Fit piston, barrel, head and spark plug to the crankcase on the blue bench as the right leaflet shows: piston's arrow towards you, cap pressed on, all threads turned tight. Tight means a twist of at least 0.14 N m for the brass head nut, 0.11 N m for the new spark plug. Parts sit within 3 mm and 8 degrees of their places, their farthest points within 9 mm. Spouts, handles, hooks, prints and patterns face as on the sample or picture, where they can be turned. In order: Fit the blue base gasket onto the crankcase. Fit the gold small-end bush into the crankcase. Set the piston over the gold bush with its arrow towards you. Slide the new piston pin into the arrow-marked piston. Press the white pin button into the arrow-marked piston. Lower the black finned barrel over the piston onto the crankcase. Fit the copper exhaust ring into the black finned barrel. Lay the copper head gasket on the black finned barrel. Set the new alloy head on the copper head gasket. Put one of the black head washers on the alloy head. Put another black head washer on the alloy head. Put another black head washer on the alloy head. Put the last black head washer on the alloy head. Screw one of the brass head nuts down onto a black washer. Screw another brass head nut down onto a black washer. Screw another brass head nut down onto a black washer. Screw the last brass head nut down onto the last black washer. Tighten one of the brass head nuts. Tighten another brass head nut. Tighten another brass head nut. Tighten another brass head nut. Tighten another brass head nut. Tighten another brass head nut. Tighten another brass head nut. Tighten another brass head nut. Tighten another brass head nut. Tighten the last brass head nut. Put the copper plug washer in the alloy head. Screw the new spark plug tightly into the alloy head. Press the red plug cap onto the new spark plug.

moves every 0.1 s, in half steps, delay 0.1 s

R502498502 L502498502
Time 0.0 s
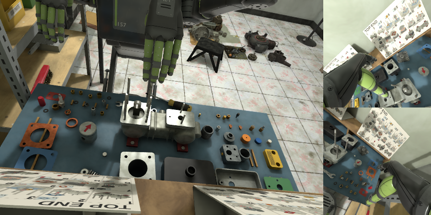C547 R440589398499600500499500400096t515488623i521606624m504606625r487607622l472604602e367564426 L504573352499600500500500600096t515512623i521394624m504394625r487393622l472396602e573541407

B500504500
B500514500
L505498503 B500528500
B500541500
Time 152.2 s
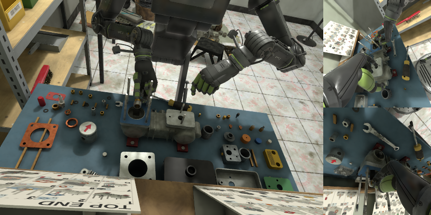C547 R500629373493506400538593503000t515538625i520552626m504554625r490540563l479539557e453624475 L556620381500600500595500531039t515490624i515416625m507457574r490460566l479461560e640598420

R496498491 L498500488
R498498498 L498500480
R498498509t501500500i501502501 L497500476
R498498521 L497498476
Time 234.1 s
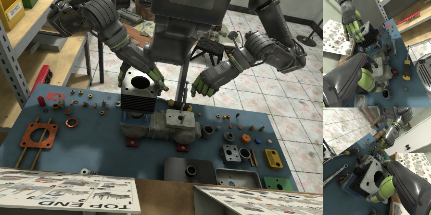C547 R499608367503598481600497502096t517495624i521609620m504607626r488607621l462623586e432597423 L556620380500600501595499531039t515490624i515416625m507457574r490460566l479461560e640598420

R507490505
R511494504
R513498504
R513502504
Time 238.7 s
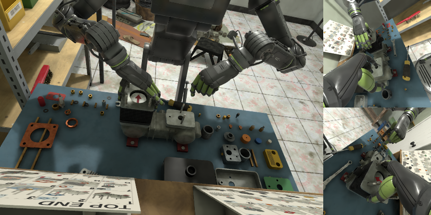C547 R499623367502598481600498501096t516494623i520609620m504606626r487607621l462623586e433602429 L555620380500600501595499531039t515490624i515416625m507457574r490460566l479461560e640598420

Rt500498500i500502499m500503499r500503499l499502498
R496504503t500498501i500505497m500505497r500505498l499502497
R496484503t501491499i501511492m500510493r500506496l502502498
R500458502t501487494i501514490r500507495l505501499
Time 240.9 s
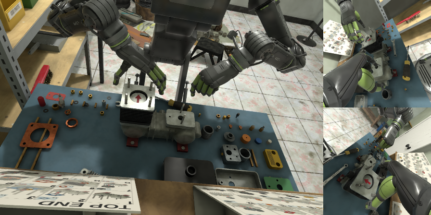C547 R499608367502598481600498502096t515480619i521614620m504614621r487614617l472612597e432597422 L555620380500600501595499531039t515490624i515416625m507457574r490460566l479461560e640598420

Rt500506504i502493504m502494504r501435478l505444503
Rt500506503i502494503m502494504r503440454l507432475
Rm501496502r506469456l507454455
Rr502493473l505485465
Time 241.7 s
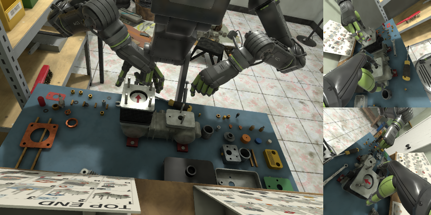C547 R499607367502598481600498501096t515488623i524604625m506606625r490540568l479539560e432597422 L555620380500600501595499531039t515490624i515416625m507457574r490460566l479461560e640598420

R429466500504514499500t500512501i500489500m500488500
R410466499504516499500t500510500i500490499m500488500
R400476499506516499500t500508500i500489500m500488500
R396488500506516499500t500507500i500495500m500495500
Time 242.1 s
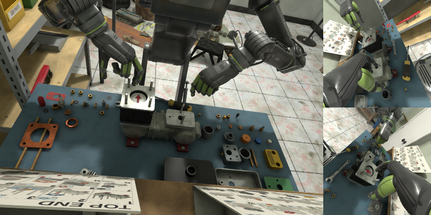C547 R479601366501599485599498490064t515506625i524585625m506586625r490540566l479539560e423590429 L555620380500600501595499531039t515490624i515416625m507457574r490460566l479461560e640598420

R400504499506518499500t500502500i500496500m500495500
R406526498508520498500t500503500
R420552497508520500500t500503500
R443576499506518501500t500499500m501500500
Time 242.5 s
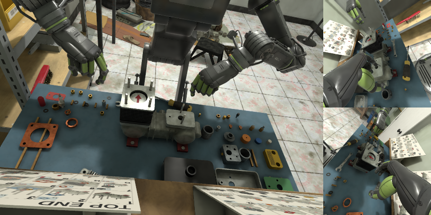C547 R459607365501600491597497475056t515510624i524581625m506581625r490540566l479539560e416587439 L555620380500600501595499531039t515490624i515416625m507457574r490460566l479461560e640598420

R459590500506518501500t501509499i500495499m500495499r500500499l500500499
R469596500506518501500t500503500i500499500m500499500r499500500l501500500
R476598501504516499500t501510499i500496500m500496499r500500499l500500499
R478598500504516499500t500498500i500502500m500502500r500500501l500500501
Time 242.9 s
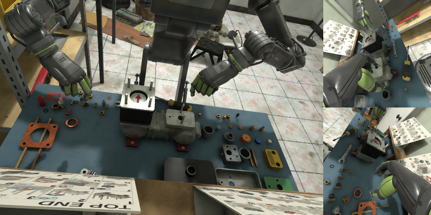C547 R451628365501600495593497463047t515516624i524578625m506578625r490540566l479539559e417592446 L555620380500600501595499531039t515490624i515416625m507457574r490460566l479461560e640598420

R476598501504516499500i500502500l500500501
R476598501506516499500m500503501l501500500
R482588500504514501500
R490572500502508502500r500500499
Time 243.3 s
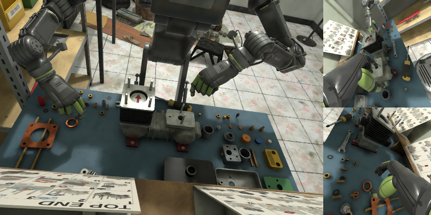C547 R446647364502600499588498453052t515514624i524580625m506581625r490540567l479539560e420597448 L555620380500600501595499531039t515490624i515416625m507457574r490460566l479461560e640598420

R494546501500504502500
R500518502500502500500
hold
hold
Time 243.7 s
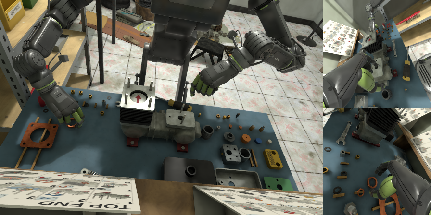C547 R445656364502600500587498450052t515513624i524580625m506581625r490540566l479539559e423601447 L555620380500600501595499531039t515490624i515416625m507457574r490460566l479461560e640598420

R500496502
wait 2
R500494500
hold
R502496502
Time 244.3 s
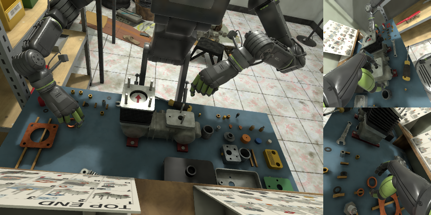C547 R445655364502600500587498450052t515513624i524580625m506581625r490540566l479539559e423601447 L555620380500600501595499531039t515490624i515416625m507457574r490460566l479461560e640598420

hold
hold
R502508502
R502518502
R502522502
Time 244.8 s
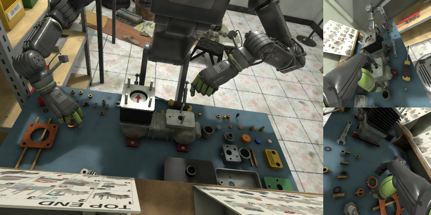C547 R445658364502600500587498450052t515513624i524580625m506581625r490540566l479539559e423602447 L555620380500600501595499531039t515490624i515416625m507457574r490460566l479461560e640598420

R502518502
R500510502
R500502502
R500502502500500502500
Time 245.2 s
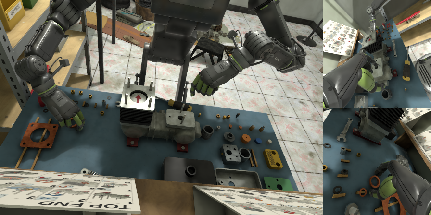C547 R445660364502600500587498450052t515513624i524580625m506581625r490540566l479539559e424603447 L555620380500600501595499531039t515490624i515416625m507457574r490460566l479461560e640598420

hold
hold
Rt500505500i500495500m500495500
hold
Ri500495500
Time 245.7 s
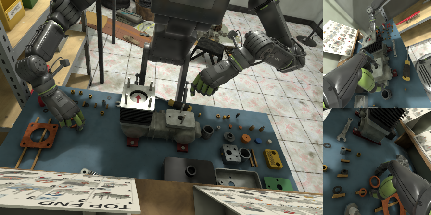C547 R445660364501600499587499450049t515514624i524578625m507579625r490540566l479539559e424603447 L555620380500600501595499531039t515490624i515416625m507457574r490460566l479461560e640598420

Rt500505500i500495500m500495500
Rm500495500
Rt500505500i500495500m500495500
Rt499500500i500495500m500495500
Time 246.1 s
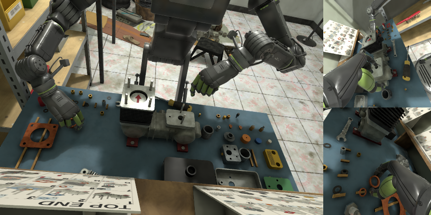C547 R445660364501600500587499450042t515516624i524573625m506572625r490540566l479539559e424603447 L555620380500600501595499531039t515490624i515416625m507457574r490460566l479461560e640598420

Ri500495500m500495500
Rt500499500i500495500m500495500
Ri500495500m500495500
Ri500494500m500495500
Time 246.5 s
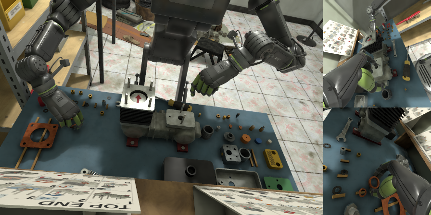C547 R445660363501600500587499450038t515515624i524569626m506567625r490540566l479539559e424603447 L555620380500600501595499531039t515490624i515416625m507457574r490460566l479461560e640598420

R499502504i500494500m500501500
Ri499493500
Rt500503500i499497500m500499500
Rt500510499i499495498m500495499
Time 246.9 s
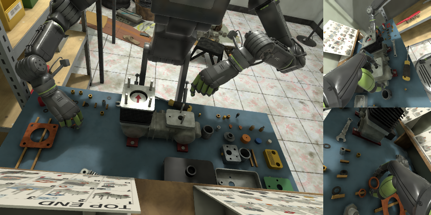C547 R445660363502600499587498450037t515514625i524566627m506567625r490540566l479539559e424603447 L555620380500600501595499531039t515490624i515416625m507457574r490460566l479461560e640598420

Rt501516498i499492497m499492498r500500497l500500498
R499502504t501520496i499489496m499491496
R498494502r500500497l500500497
R498484502t501520496i498489497m500491497r500500497
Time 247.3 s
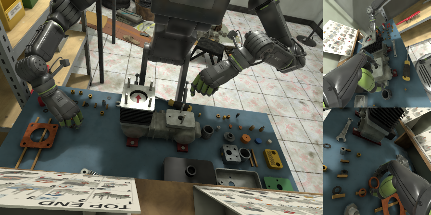C547 R445660364501600500587499450033t515517624i524565625m506564625r490540563l479539557e424603447 L555620380500600501595499531039t515490624i515416625m507457574r490460566l479461560e640598420

R500470502r500500497l501501498
R502464502r500500497l501501498
R502474502
Rr500501497l500500498
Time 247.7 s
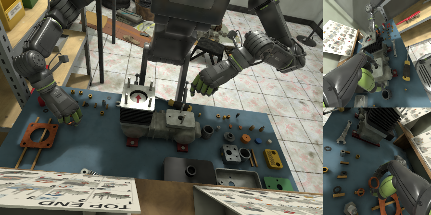C547 R445655364501600500587499450033t515517624i524565626m506564625r491540560l479540555e422601447 L555620380500600501595499531039t515490624i515416625m507457574r490460566l479461560e640598420

hold
Rt502520497l500500498
hold
Rr499501499l500501499
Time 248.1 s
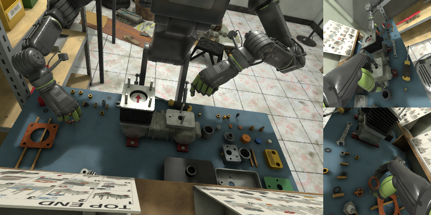C547 R445654364501600500587499450033t515517624i524565626m506564625r491541558l479540553e422601447 L555620380500600501595499531039t515490624i515416625m507457574r490460566l479461560e640598420

R502498502
R504498501
Rt502520496r500501499l500501499
hold
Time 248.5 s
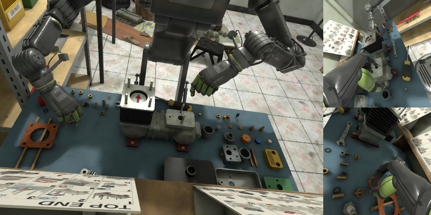C547 R445654364501600500587499450033t515517625i524565626m506564625r490542556l478542551e422601447 L555620380500600501595499531039t515490624i515416625m507457574r490460566l479461560e640598420

hold
R509494515491496504500
R520492529483492509500
R531488543476486515500e488498565
R539486553469482518500
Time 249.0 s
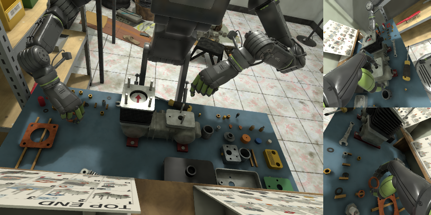C547 R447654367496600491589499454033t515517625i524565626m506564625r490542556l478542551e420600456 L555620380500600501595499531039t515490624i515416625m507457574r490460566l479461560e640598420

R546484558463478521500
R550482559460476524500
R554482559460476524500
R558482556460476524500
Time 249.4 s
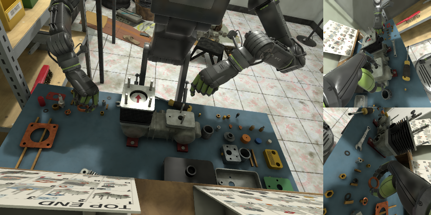C547 R457650379484591462595504469033t515517625i524565626m506564625r490542556l478542551e418596475 L555620381500600501595499531039t515490624i515416625m507457574r490460566l479461560e640598420

R559480552460476524500
R558480548460476524500e531508575
R559480543460476524500e541514573
R563480541460476524500
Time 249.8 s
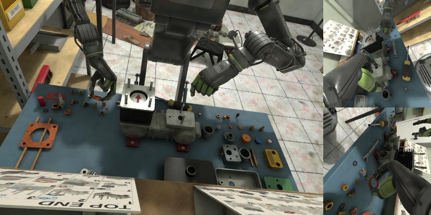C547 R467646388479574436598512482033t515517625i524565626m506564625r490542556l478542551e421596487 L555620380500600501595499531039t515490624i515416625m507457574r490460566l479461560e640598420

R563480539460476524500
R562480537460476524500
R563480528460478522500
R561480521460478522500
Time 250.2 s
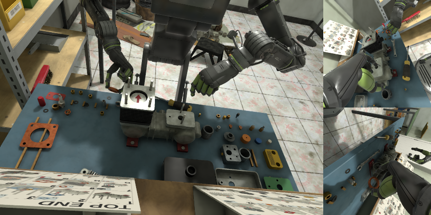C547 R480641395481547414596526493033t515517625i524565626m506564625r490542556l478542551e431598502 L555620381500600501595499531039t515490624i515416625m507457574r490460566l479461560e640598420

R561480508460476524500
R560482494462476524500
R552484486467480521500
R543486479472484516500
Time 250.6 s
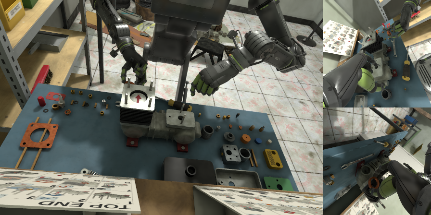C547 R495635396493512401590543499033t515517625i524565626m506564625r490542556l478542551e439603506 L556620381500600501595499531039t515490624i515416625m507457574r490460566l479461560e640598420

R530488468480488510500
R517494462489492508500
R507498474496496503500
R500498492498498500500
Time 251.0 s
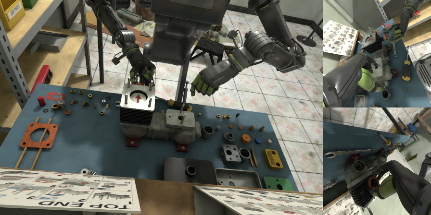C547 R501633390500499400587550499033t515517625i524565626m506564625r490542556l478542551e440608500 L556620381500600501595500531039t515490624i515416625m507457574r490460566l479461560e640598420

R500498500
hold
hold
R498498498
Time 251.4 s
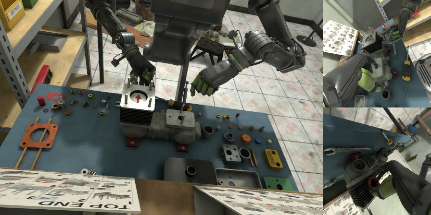C547 R502633389501498400587550500033t515517625i524565626m506564625r490542556l478542551e439608498 L555620381500600501595499531039t515490624i515416625m507457574r490460566l479461560e640598420

R497498494
hold
hold
hold
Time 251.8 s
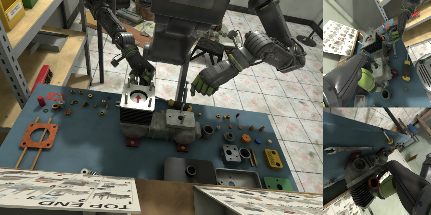C547 R501633388501498400587550500033t515517625i524565626m506564625r490542556l478542551e438608497 L556620381500600501595499531039t515490624i515416625m507457574r490460566l479461560e640598420

hold
R500500500
R498500500
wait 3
R502498502500498500500
hold
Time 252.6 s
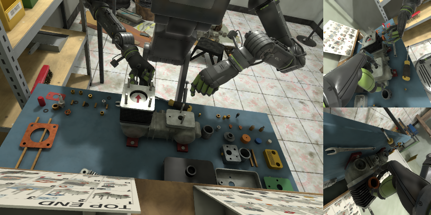C547 R501633388501498400587550500033t515517625i524565626m506564625r490542556l478542551e438608497 L555620381500600501595499531039t515490624i515416625m507457574r490460566l479461560e640598420

hold
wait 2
R498498500
hold
hold
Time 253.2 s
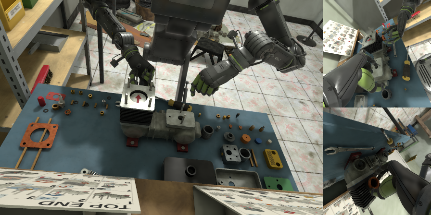C547 R501633388501498400587550500033t515517625i524565626m506564625r490542556l478542551e437608497 L556620381500600501595499531039t515490624i515416625m507457574r490460566l479461560e640598420

hold
R502498498
R500500492
R500500490500502500500t500520496r500501500
R500500490
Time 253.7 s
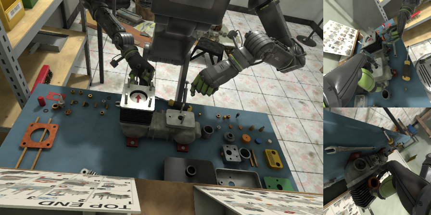C547 R501633387501498400587550500033t515517625i524565626m506564625r490542556l478542551e438609496 L556620381500600501595499531039t515490624i515416625m507457574r490460566l479461560e640598420

R500498492
hold
hold
R498498490t502523495i498489497m500490496
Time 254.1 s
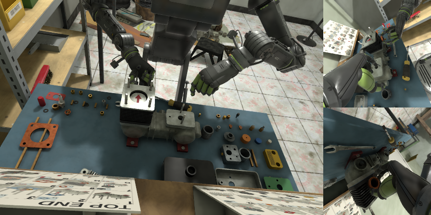C547 R501633386501498400587550500033t514517624i524565626m506564625r490543556l478542551e438609495 L555620381500600501595499531039t515490624i515416625m507457574r490460566l479461560e640598420

R499498484t502525494i498488496
Rt503525494i498487496m500489495
hold
R499500496
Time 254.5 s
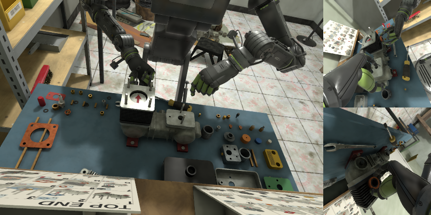C547 R501633385501498400587550500032t514517624i524565626m507564625r490543556l478542551e438610494 L555620381500600501595499531039t515490624i515416625m507457574r490460566l479461560e640598420

hold
R499500496
R498500492
R499500486
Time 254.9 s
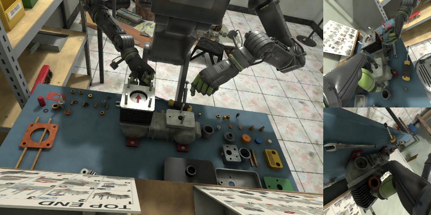C547 R501633385501498400587550500032t514517624i524564625m507563625r490543556l478542551e438610493 L556620381500600501595500531039t515490624i515416625m507457574r490460566l479461560e640598420

R499498484
R499498484
hold
hold
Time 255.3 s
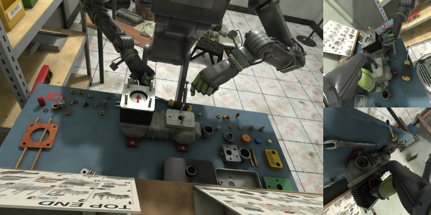C547 R501633382501498400587550500032t514517624i524564625m507563625r490543556l478542551e438611491 L556620381500600501595500531039t515490624i515416625m507457574r490460566l479461560e640598420

R499500494
hold
Rt503520497i499491498m499492498
Rt501507499i500497499m500497499
Rt500499500i500501500m500501500
Rt500497500i500503500m500503500
R498500498t500495500i499505500m500505500
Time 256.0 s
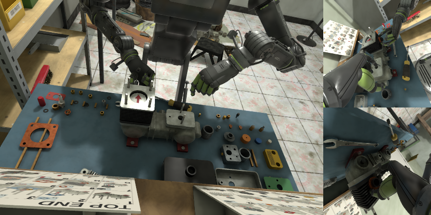C547 R501633382501498400587550500036t514515624i524566626m507565625r490543556l478542551e438611491 L556620381500600501595500531039t515490624i515416625m507457574r490460566l479461560e640598420

R498498521t501490500i500519500m500518500r500498503l500498504
R500498543t501494500i499521499m500515500r500497504l500499503
R502498553t501501500i500510499r500500505l501498505
R501498549t500505500i500501500r500499504l500500503
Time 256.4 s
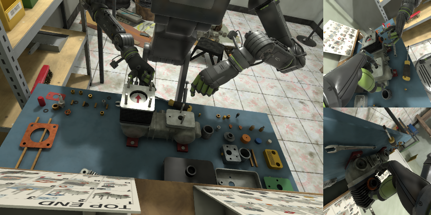C547 R501633389501499400587550500061t515507624i523585625m507581625r490541560l478540555e438608498 L555620380500600501595499531039t515490624i515416625m507457574r490460566l479461560e640598420

R502498530i500497500r500500502l500500503
Rr500500502l500500502
R500498500i500499500r500500502
Rl501500501
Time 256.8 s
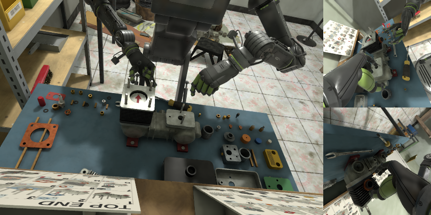C547 R501633393501498400587550500056t515511624i523582625m507582625r490541564l478540558e439606502 L556620381500600501595499531039t515490624i515416625m507457574r490460566l479461560e640598420

Rr500500502
Rt500498501i499503501m499495499l500500501
Rt500490501i497511501m498482489
Rt500483500i494518500m499469472
Rt500481498i493518498m500470461
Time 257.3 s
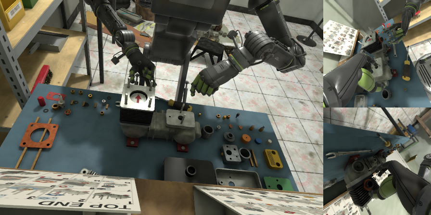C547 R501633393501498400587550500058t515508625i522587626m505573622r490541565l478540559e439606502 L556620381500600501595499531039t515490624i515416625m507457574r490460566l479461560e640598420

Rt500486497i495511497m503483464l501499501
hold
Rt500497499
Rm500500497
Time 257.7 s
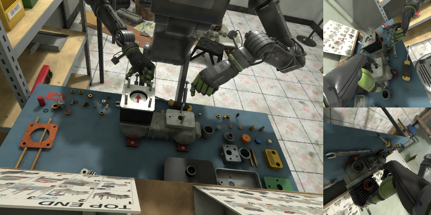C547 R501633393501498400587550500070t515488623i515603625m506544577r490541566l479539560e439606502 L555620381500600501595499531039t515490624i515416625m507457574r490460566l479461560e640598420

hold
hold
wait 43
R484490499505506493500t501505502i500498501
R465480499509514486500t501516501i500488501
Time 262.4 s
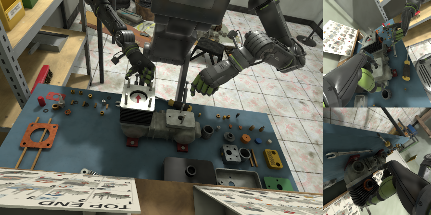C547 R501633393500499400587549499071t515488623i515604624m506544574r490541566l479539560e438605502 L556620381500600501595499531039t515490624i515416625m507457574r490460566l479461560e640598420

R445470501514522477500t500517499e504480532
R429464500517528470500t500512497i500488496e507476537
R413472491518532468500t500508492i500489487e501478526
R402484480520536466500t501511485i501488483e498486513
